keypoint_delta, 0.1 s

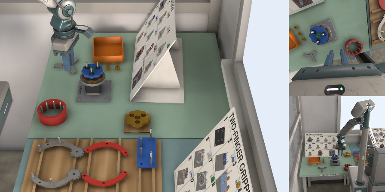R -253 951 1301, 1 100 1, -24 1 -97, 22. Base. Camera 1104, 0 64 77, 100 0 0

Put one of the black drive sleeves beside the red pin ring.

R531498541504500499497500501 B500500500
